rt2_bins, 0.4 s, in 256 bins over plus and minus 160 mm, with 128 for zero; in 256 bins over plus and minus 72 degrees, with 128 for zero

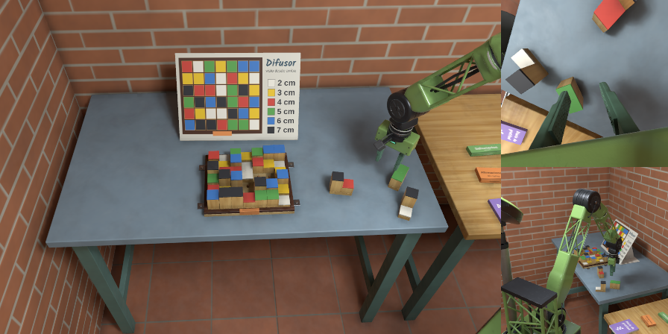R 664 -77 92, 0 0 -100, 97 24 0, 50. Base. Camera 221 805 1074, 52 -41 -75, -61 -80 1

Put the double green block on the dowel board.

0 103 108 109 128 128 138 132 128 128 128
